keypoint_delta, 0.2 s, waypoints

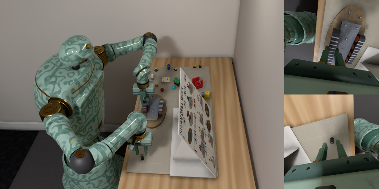R -109 1087 873, 0 100 -1, -99 0 13, 29. L -89 1079 1216, 0 100 0, 99 0 -12, 19. Base. Camera 1152, -6 64 76, 100 10 0

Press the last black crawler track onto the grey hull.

R500500500504500500495500501 L500502500480500502518500497 B500500500
